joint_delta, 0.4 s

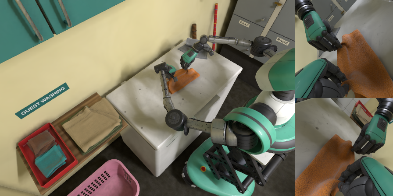R joints 84 34 -82 70 107 -61 -59, 593 -85 918, 11 -1 -99, 8 100 0, 0, tips 18 47 121, 21 60 126, 4 52 123, -13 50 122, -28 52 110. L joints 71 28 -59 69 88 -69 -57, 605 74 918, 15 1 -99, -10 99 -1, 0, tips 17 -48 120, 19 -62 126, 3 -54 123, -13 -52 122, -27 -55 109. Torso joints 261. Base. Camera 39 695 1906, 45 -34 -83, -65 -76 -4

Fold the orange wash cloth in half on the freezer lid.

R503513500530495501520500t503530481i499473488m500493496r500500500 L497517503533500494519500t504472482i501527488m501507496r500499500l500500500 B500500500
